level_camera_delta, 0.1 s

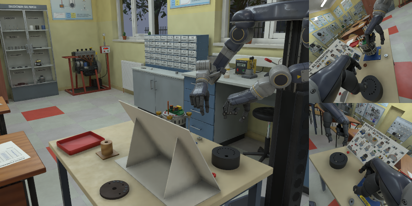R 223 374 1126, 14 97 -20, -52 -10 -85, 28, tips 15 16 124, 15 76 126, 7 43 74, -10 40 66, -21 40 59. L 304 350 961, -12 98 18, 92 18 -36, 30, tips 15 -16 125, 15 -78 125, 6 -44 74, -10 -40 66, -21 -39 59. Base. Camera 1360, -1 28 96, 100 3 0

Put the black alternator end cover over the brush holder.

R505517451493520489502t500499500i500502500m500500500r500501500l500500500 L504520476512468498501t500500500m500500500r500500500l500500501 B500500500
